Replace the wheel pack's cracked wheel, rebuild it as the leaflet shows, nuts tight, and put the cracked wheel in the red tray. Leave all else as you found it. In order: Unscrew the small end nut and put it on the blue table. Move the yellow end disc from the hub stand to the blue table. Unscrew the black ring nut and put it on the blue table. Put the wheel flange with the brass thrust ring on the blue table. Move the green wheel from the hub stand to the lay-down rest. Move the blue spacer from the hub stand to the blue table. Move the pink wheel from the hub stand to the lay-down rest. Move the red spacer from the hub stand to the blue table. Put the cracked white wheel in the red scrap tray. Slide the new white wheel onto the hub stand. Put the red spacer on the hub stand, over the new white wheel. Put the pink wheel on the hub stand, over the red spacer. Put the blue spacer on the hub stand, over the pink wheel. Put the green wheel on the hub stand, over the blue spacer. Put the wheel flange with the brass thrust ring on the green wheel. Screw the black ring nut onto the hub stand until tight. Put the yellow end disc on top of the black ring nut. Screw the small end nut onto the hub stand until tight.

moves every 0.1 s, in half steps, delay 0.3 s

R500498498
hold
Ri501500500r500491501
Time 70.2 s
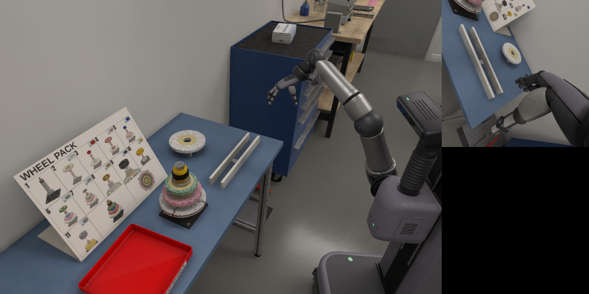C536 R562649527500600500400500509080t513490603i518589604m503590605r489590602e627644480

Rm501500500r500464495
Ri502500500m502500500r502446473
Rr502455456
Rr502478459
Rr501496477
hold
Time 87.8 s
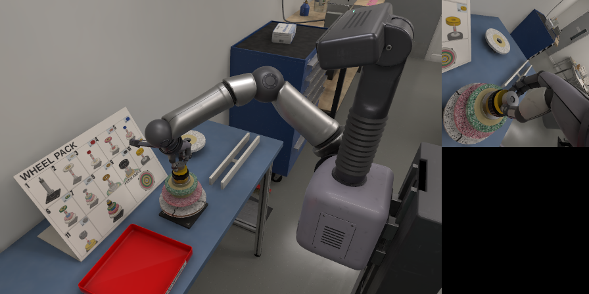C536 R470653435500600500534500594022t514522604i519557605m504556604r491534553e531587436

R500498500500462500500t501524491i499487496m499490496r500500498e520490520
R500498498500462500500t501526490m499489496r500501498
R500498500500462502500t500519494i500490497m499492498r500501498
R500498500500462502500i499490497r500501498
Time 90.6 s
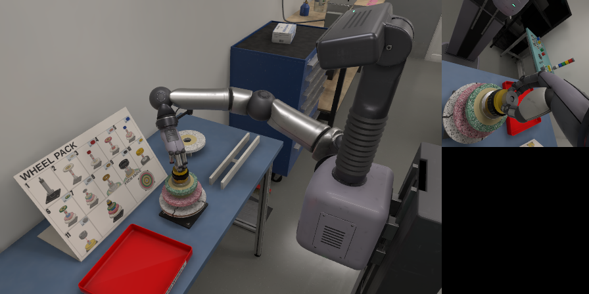C536 R470652436500600500547500412021t514523604i521557605m505557605r491536547e529615456

hold
hold
R502498498500504500500t500517495i498490498m500491497
R502498498500510500500t500504499i500498499m500498499
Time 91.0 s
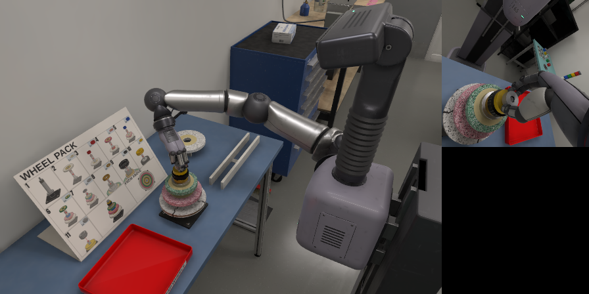C536 R470652436500600500551500414021t513523604i521557605m505557605r491536547e528615455

R500498498500528500500t500499500i500501500m500501500
R500498498502550500500t500498500i500502500m500502500e533504539
R500498498502584500500t500497500i500503500m500503500
R502498498500614500500t500495500i500505500m500505500r500500501
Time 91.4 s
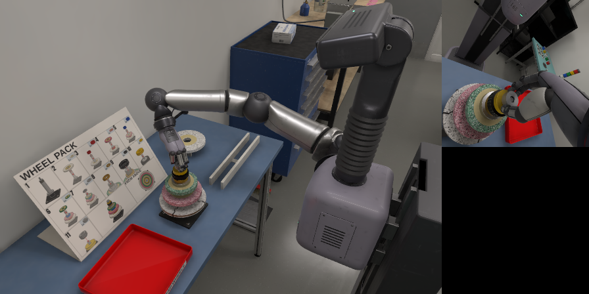C536 R470652436500600500545500411024t513521604i521558605m506558605r491536547e530615456

R504496500500632500500t500494500i499507500m500505500r500499504
R504496498498636502500t500496500i499504500m500503500r500498506e608472562
R502496496498636502500i499501500r500498506
R499498494498632502500r500499505
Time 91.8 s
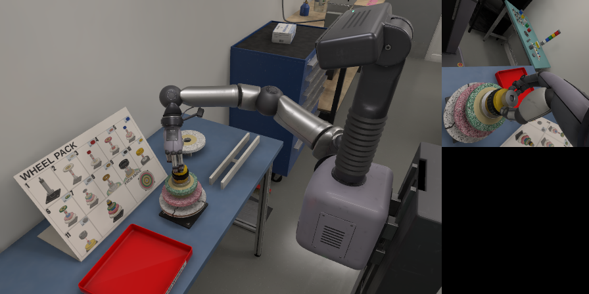C536 R470653436501600501483501401034t512516604i521563605m506563605r491536548e544613468

R499498494498624502500e559410491
R502498496498614502500r500500502
R502496496498608502500
R502498498498606502500
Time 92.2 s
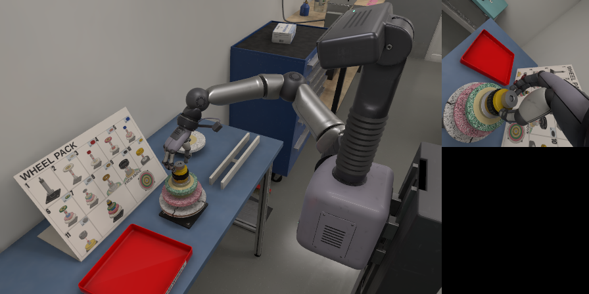C536 R470653436501600501416501446037t512514604i520564605m506564605r491534554e558603472

R500498498500608500500e481410420
R500498498500616500500
R500498498500626500500
R498496498500634502500e434456395
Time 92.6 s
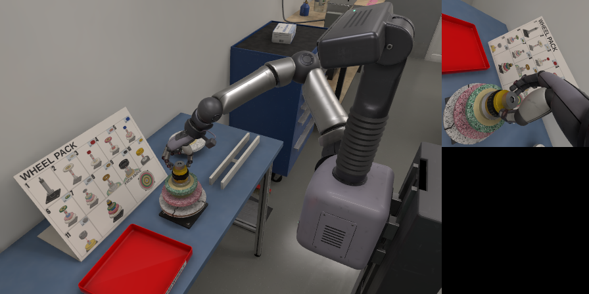C536 R471653435501600500401501510037t512514604i520564605m506564605r491534555e559584461

R498496498502638502500
R500498496502640500500e417500405
R500500496502640500500
R501502494500640500500e418540431
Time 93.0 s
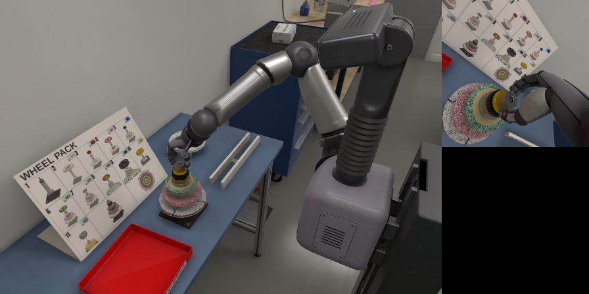C536 R470652436500600499439500579037t512514604i520564605m506564605r491534555e549575443

R501502494500636500500
R501500494500602498500
R501498494500554498500
R502498496500518500500
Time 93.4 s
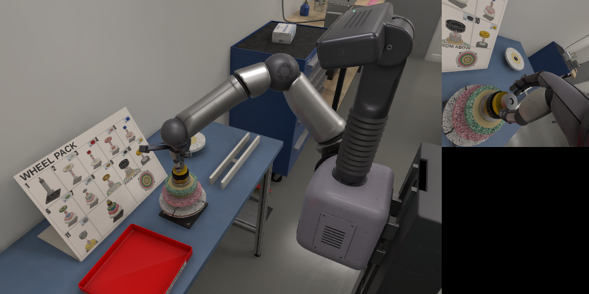C536 R470652436499600500522500597037t512514604i520564605m506564605r491534555e534580429

hold
hold
R500500500500498500500t500501500i500499500m500499500
Rt500510500i500490500m500490500
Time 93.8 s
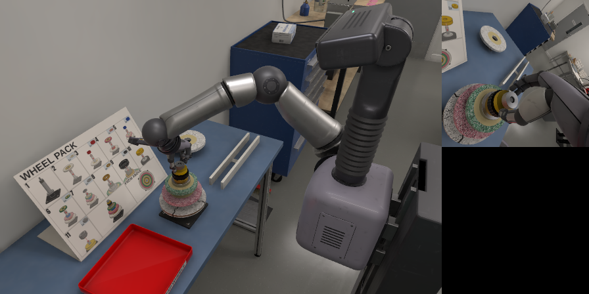C536 R470652435500600500545500589037t512514604i520564605m506564605r491534555e530584426

R502500500500496500500t500511500i500489500m500489500
R502498498500492500500t501505500i500498500m500498500
R502498498500484500500t501512497i499497498m499496497r500500498
R502498498500470500500t502520494i499494497m499493496e515486512
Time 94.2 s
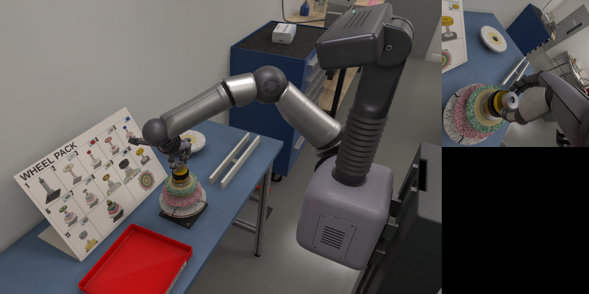C536 R470652436500600500544500590025t512520604i520557605m506558606r491534555e530584427

R500498500500432500500t501515496i499494498m500493497r500500497
R502498502500394500500t500514496i499493499m500492498e559458546
R502496502500370500500t500515496i499493499r500500498
R502498500500360500500t500518494i499492498m500491497r500500498e583470579
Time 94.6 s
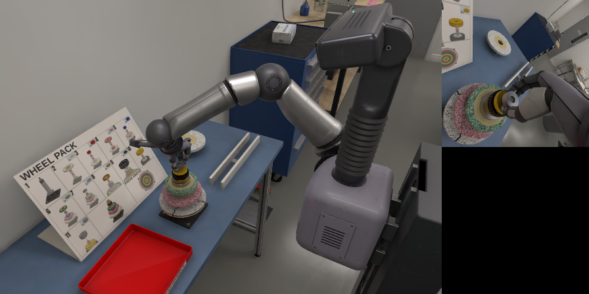C536 R470652435500600500525500597023t513522604i520557604m505558604r491534553e533581428

R500498500500358500500t500521493i499491498m500491497r500500498
R500498500498358500500t500522492m500490496r500500498e583512607
R500498500498364500500r500501498
R500498500500370502500i499491497r500501498
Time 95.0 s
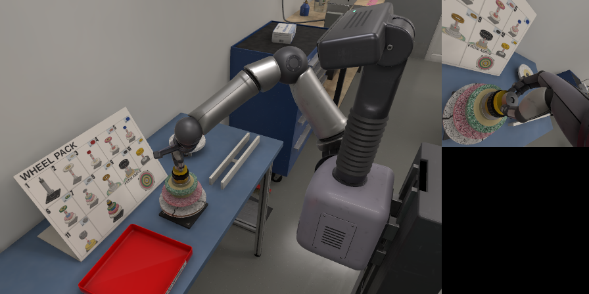C536 R470652435500600500445500583022t514522604i520556605m505557605r491534551e547575441

R500498500500378502500e550572601
R500498500500384502500e533598599
R498498500498390502500t499521493r500501499
R498498500498390500500t499519494i499492498m500491497
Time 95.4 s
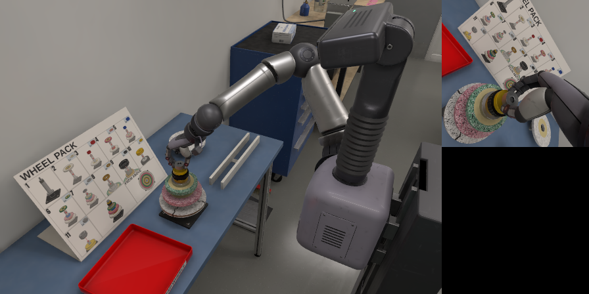C536 R471652435501600500401501516022t513522604i520557605m505557605r491535549e559582460

R498498500500388500500t499517495i499493498m500492497r500501499
R498498500500380500500t499519494i499492498m500491497r500501499
R498498500498370500500t500522492i498491497m500490496e429574496
R498498498498362500500
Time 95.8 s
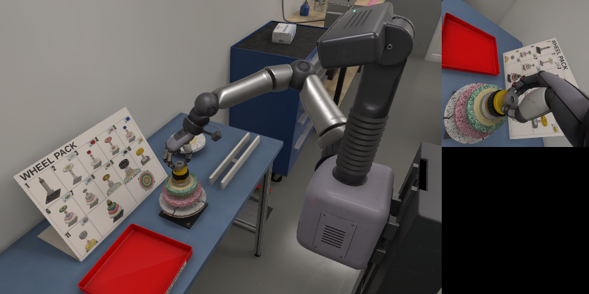C536 R471652435501600500414501449022t513522604i520556605m505557605r491536548e559600472

R498498498498358500500t499521493i498490497
R498498496498356500500
R498498496500358500500
R500498496500388498500e414516417
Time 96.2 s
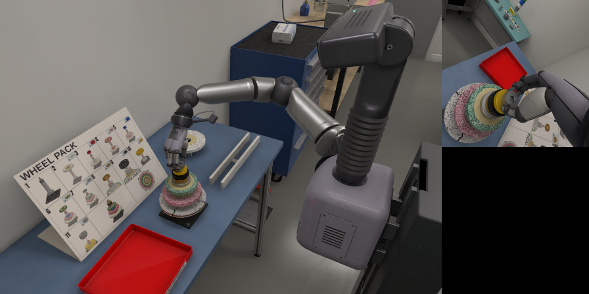C536 R471652436500600501480501402022t513523604i520557605m505558605r491536547e545611468

R500498496500436498500
hold
hold
hold
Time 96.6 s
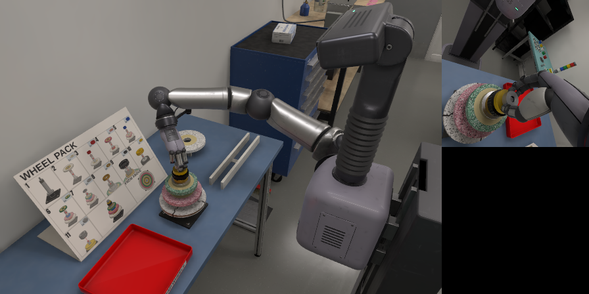C536 R470652436500600499549499413022t513523604i520557605m505558605r491536547e529614455

Rt498513496i499493499m500492498
hold
R500498496502502500500t499506498i499497499m500496499
R500498496502506500500t501500500i500500499m500500499
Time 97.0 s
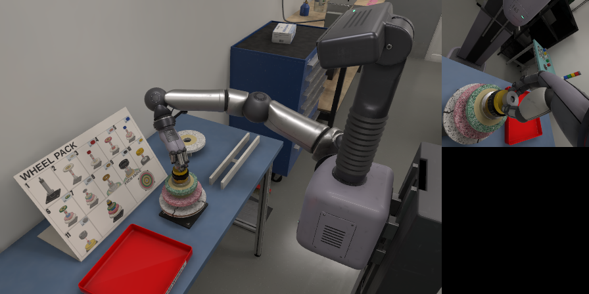C536 R470652436500600500551499414022t512523604i520557605m505558605r491536547e528614454

R500498496500520500500t500499500i500502500m500501500
R500498496500538500500t500498500i500503500m500503500
R500498498500570500500t500497500i500504500m500504500
R502498498500602500500t500494500i500505500m500505500r500499502
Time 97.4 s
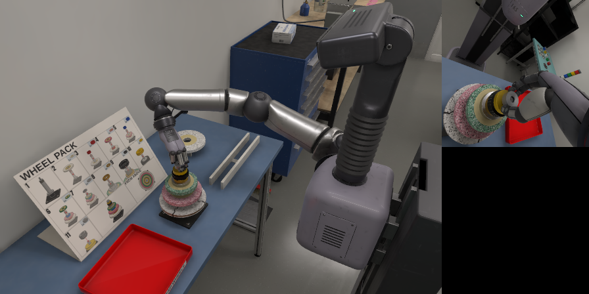C536 R470652436501600500546500411025t513521604i520559605m505559605r491536547e529614455

R504498500500626500500m500503500r500498505e603484579
R504498498500636502500i500502500r500498505
R502498498500638502500r500498505
R502496496498636502500r500499504e588448526
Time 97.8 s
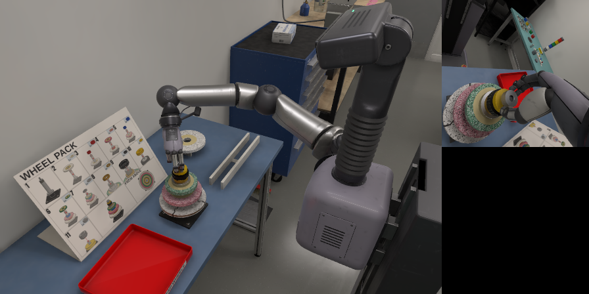C536 R470652436501600501492501400035t512516604i520564605m505564605r491535549e542612466

R501496494498628502500r500500503
R501498494498616502500
R502498496498610502500r500500501
R500498498498608502500
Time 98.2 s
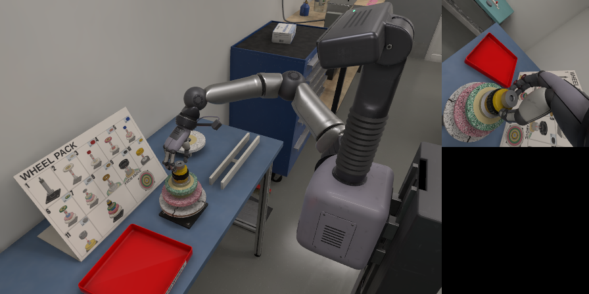C536 R470652436501600501420501440037t512514604i520564605m505564605r491534554e558603472

R500496498498606502500
R500498498500610500500
R500498498500622500500
R498498500500632500500e439446384
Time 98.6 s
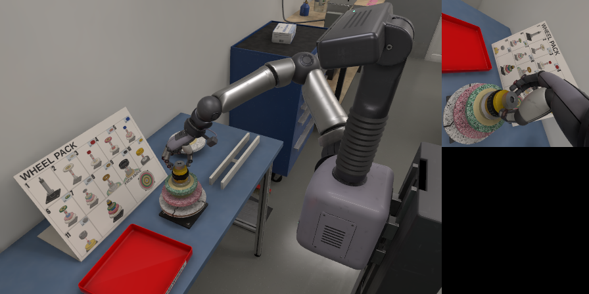C536 R470652435500600500400500504037t512514604i520564605m505564605r491534555e560584462

R498496498502638502500e429472391
R500498498502640502500
R502500496502640500500
R502502496500640500500e417536425
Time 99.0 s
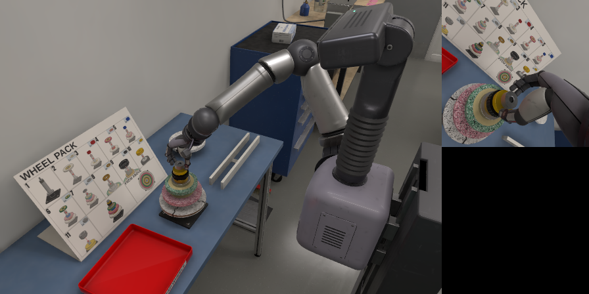C536 R470652436500600499432501574037t512514604i520564605m505564605r491534555e550573442

R501500494500638500500
R501502492498620498500
R501500494500574498500
hold
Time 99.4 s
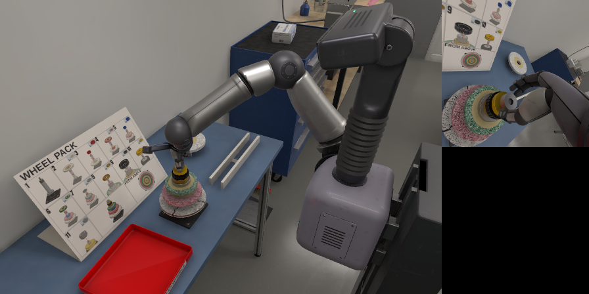C536 R470652436499600500514500599037t512514604i520564605m505564605r491534555e536578427

R502498498500506500500
Re499502508
hold
hold
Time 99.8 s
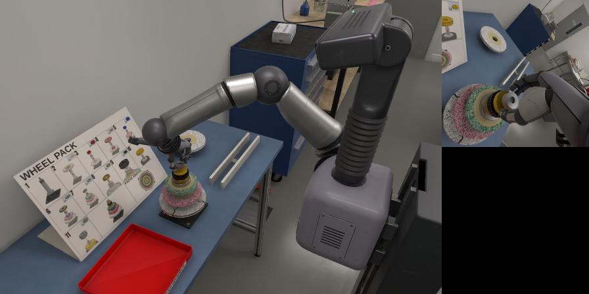C536 R470652436500600500545500589037t512514604i520564605m505564605r491534555e530583424

R502500498
hold
hold
Rt500506500i500494500m500494500
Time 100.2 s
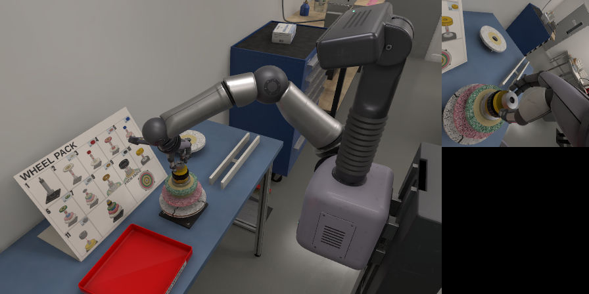C536 R470652435500600500545500589037t512514604i520564605m505564605r491534555e530583425

R500498500500498500500t500512500i500489500m500489500
R500498500500496500500t500506500i500494500m500494500
R500498498500492500500t501506499i499499500m500498499
R502500498500484500500t502514496i499497499m500495497r500500498
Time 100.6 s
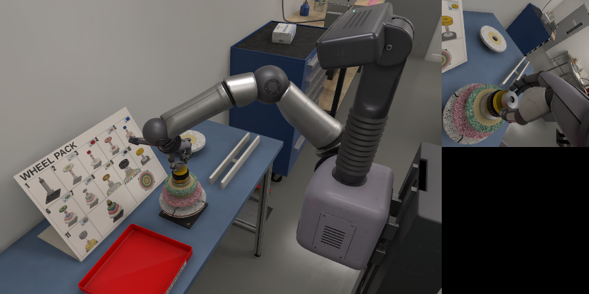C536 R470652435500600500545500590028t512519604i520559605m505559605r491534555e530583425

R500500498500470500500t502522493i498492498m500490496
R500498500500434500500t501514496i499494498m500493497r500500497e536468520
R500498502500396500500t500514496i499492498m500492497
R502498502500370500500i500493498r500500498e577454558
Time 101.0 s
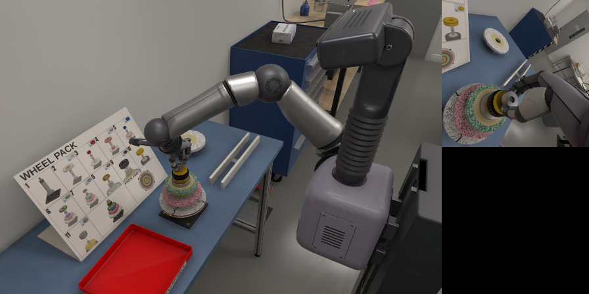C536 R470652435500600500536500593023t514522604i520558605m505558605r491534554e532581425

R502498500500360500500t500518495m500491498r500500498
R500498500500358500500t500521493i499492498m500491497r500500498e585486595
R500498500500358500500t501523493i499491498m500490497r500500498
R500498500498364500500t501523492m500490496r500501498
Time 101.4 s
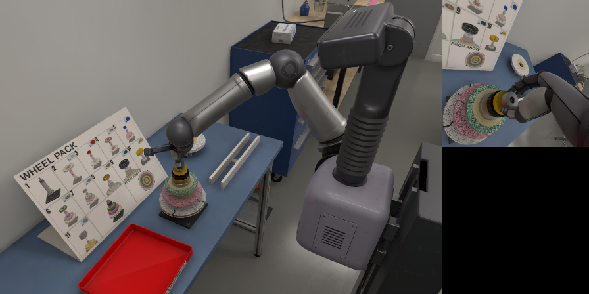C536 R470652435500600500464500593023t513521604i520556605m505557604r491534551e544574434

R500498500498370502500r500501498e561552616
R500498498498378502500r500501498e547578615
R498498498500386502500e532600609
R498498500500390502500t500516495i498493498m500491497r500501498
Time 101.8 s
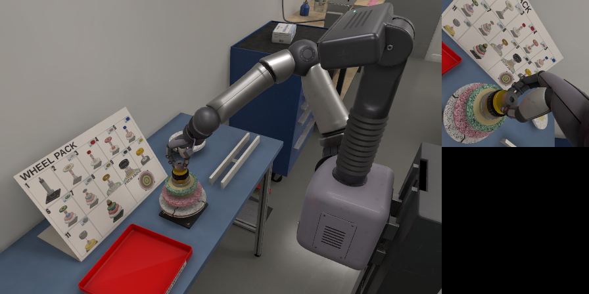C536 R471652435501600500406501534022t513522604i521556605m505557605r491534549e557577453

R498498500500390500500m500492497r500501499
R498500500500388500500t500518494i498492498m500491497r500501499
R498500500500380500500t501521493i499491497m500490496
R498500500498370500500t501522492i499490497m500489496e431576498
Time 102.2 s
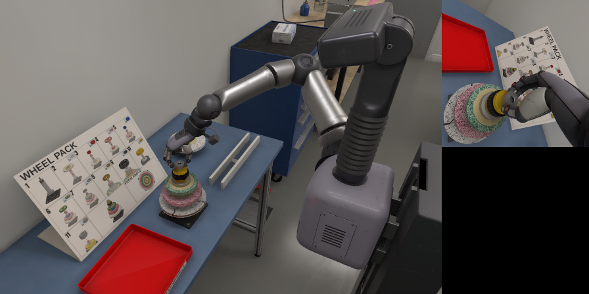C536 R471652435501600500407501464022t513522604i520557605m505557605r491535547e560595470

R498498498498362500500t500522493
R500498498498358500500
R500498496500356500500
R500500496500356498500
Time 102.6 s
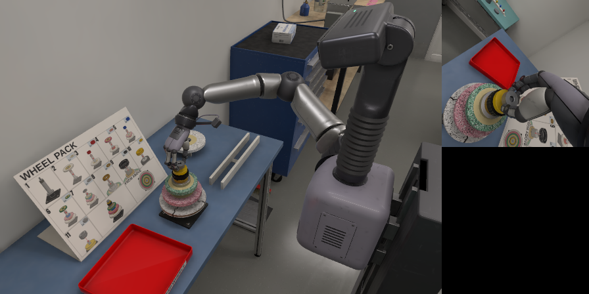C536 R470652436500600501459501409022t514523604i521557605m505557605r491536547e550609471

R500498496500388498500
R502498496500436498500
R502498496e480510480
R502498496502494498500
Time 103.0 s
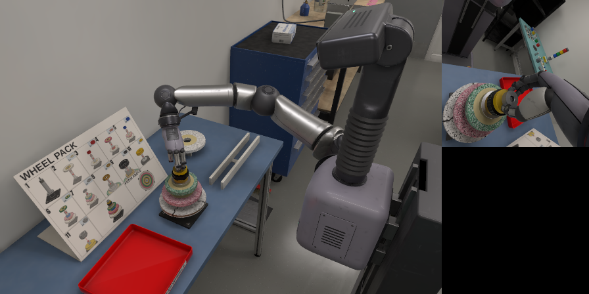C536 R470652436499600500541500409022t513523604i521557605m505558605r491536547e531613457

Rt500517494i498491497m499490496
Rt499514496i498493498m500492497
Rt499513496
R502498496502502500500t500507498i500497499m500496499
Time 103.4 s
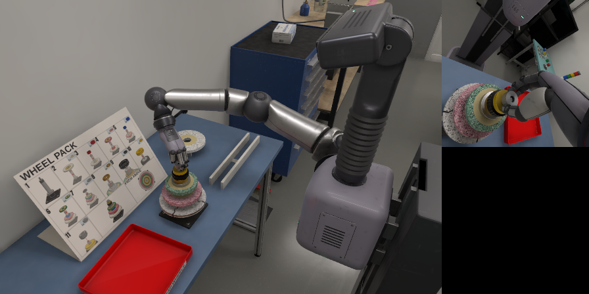C536 R470652436500600499551499414022t513523604i521557605m505558605r491536547e529614454

R500498496502506500500t500501500i501500500m500501500
R500498498500520500500t500499500i501502500m500502500
R500498498500538500500t500498500i500503500m500503500
R502500498500570500500t500497500i500504500m500504500
R502500498500602500500t500494500i499506500m500505500r500499502
